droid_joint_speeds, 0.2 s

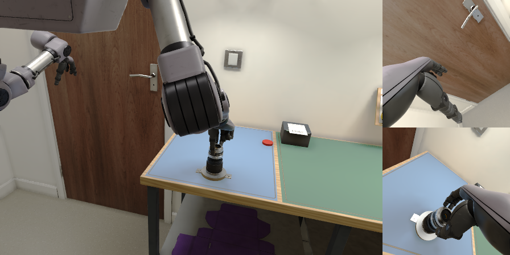R joints -45 26 121 0 -41 30, 250 -369 112, -1 -1 -100, 99 -11 -1, 55, tips 15 12 125, 24 82 126, 5 82 126, -11 40 65, -27 37 59. L joints -13 8 128 -11 -68 2, 419 353 252, 17 30 -94, -98 -2 -18, 96, tips 15 12 123, 26 -105 124, 5 -106 125, -16 -106 122, -40 -102 103. Torso joints 699. Base. Camera -575 -470 544, 89 21 -40, 25 -97 5

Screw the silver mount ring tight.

[-0.16, 1.08, 0.01, 1.99, 0.60, -2.13, 0.42, 0.000, 0.000, 0.000, 0.000, 0.000, 0.000, 0.000, 0.000, 0.000, 0.000, 0.000, 0.000, 0.000, 0.000, 0.000, 0.00, 0.01, 0.00, 0.01, 0.00, 0.01, 0.00, 0.000, 0.000, 0.000, 0.000, 0.000, 0.000, 0.000, 0.000, 0.000, 0.000, 0.000, 0.000, 0.000, 0.000, 0.000, 0.000, 0.000, 0.000, 0.00]
